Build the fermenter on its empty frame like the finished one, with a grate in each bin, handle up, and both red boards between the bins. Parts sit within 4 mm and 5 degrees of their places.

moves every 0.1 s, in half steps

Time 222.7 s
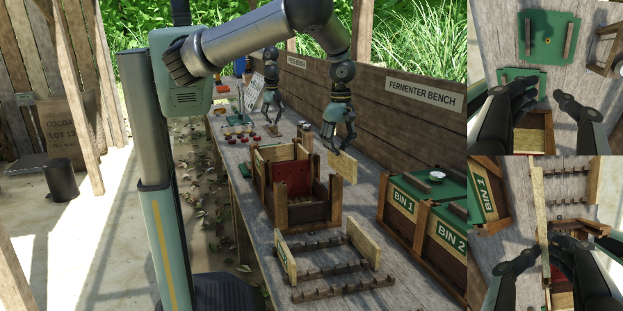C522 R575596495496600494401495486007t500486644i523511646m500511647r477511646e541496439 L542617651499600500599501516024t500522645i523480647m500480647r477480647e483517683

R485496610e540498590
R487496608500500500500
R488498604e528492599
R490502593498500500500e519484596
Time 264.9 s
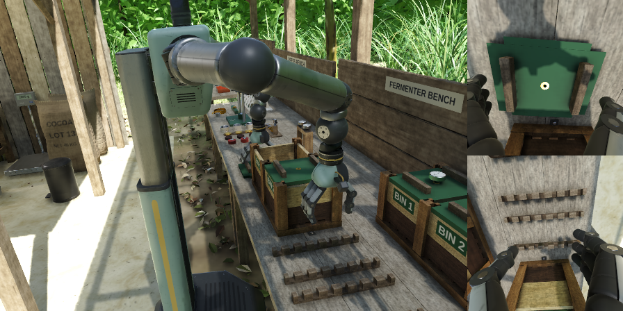C522 R557622442500600500401500485089t500445645i523553646m500553647r477553647e506518402 L522657623500600500599500516126t500595632i523407634m500407634r477407634e498537676

hold
hold
hold
L500500498
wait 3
L497512496
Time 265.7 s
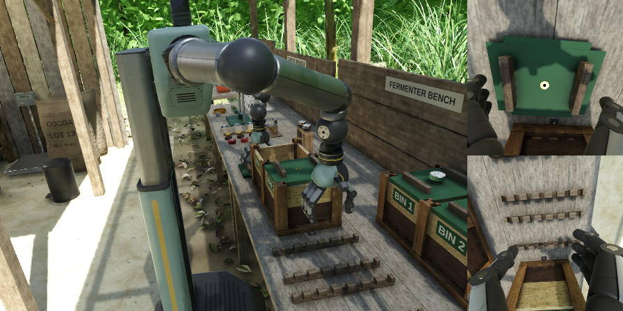C522 R557622442500600500401500485089t500445645i523553646m500553647r477553647e506518402 L523657623500600500599500516126t500595632i523407634m500407634r477407634e498537676

L497524494500498502500
L497528496
L498524498t500498502i500502502m500502501r500502501
L498516500t500495504i500506504m500505503r500505503
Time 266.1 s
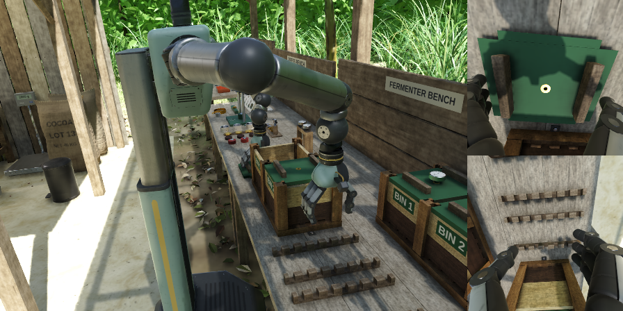C522 R557622442500600500401500485089t500445645i523553646m500553647r477553647e506518402 L522662622499600500599501517126t500595632i523407634m500407634r477407634e501541674

L498506500t500494505i500505504
Lt500494505i500505504m500505504r500505504
Lt500494504i500505503m500504503r500504503
Lt500492505i500506504m500504503r500504503
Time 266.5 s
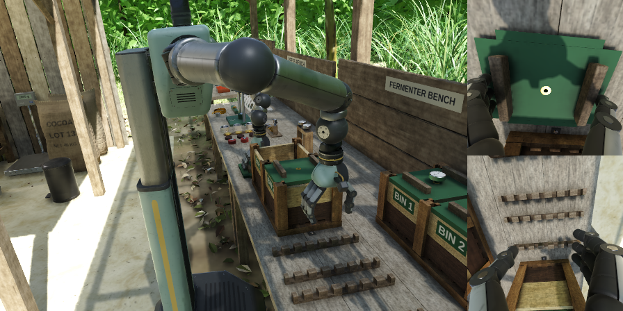C522 R557622442500600500401500485089t500445645i523553646m500553647r477553647e506518402 L522664622499600500599501517126t500589637i523413639m500413638r477412638e501541674

R498498500 Lt500492505i500506503m500505503r500505503
Lt500499501i500504503m500504503r500504503
Li500499500m500504503r500504503
Lt500487506i500505503m500504502r500504502
Lt500473511i500512505m500510504r500510504
Lt500461512i500519507m500515506r500516506
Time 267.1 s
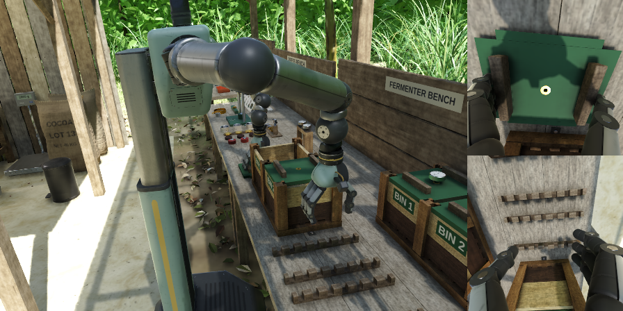C522 R557622442500600500401500485089t500445645i523553646m500553647r477553647e506518402 L522663622499600500599501517126t500584640i523417641m500417641r477417641e501541674

Lm500516506
Li500519507m500516506r500516506
hold
L496498499r500517507
L496482499
L498460500
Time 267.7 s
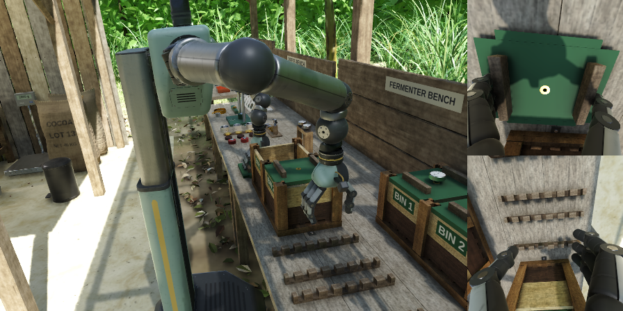C522 R557622442500600500401500485089t500445645i523553646m500553647r477553647e506518402 L522662622499600500599501517126t500583640i523417641m500417640r477416640e501540674

L504428499
L506404497
L508392497
L509388494e488452512
